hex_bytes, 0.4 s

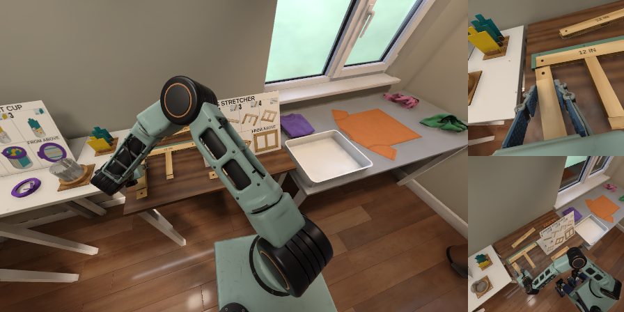R -442 594 421, -28 69 66, 92 0 39, 39. Base. Camera 643, 0 77 64, 100 0 0

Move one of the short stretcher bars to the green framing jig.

79C7FA9068138017ECC8F800800800
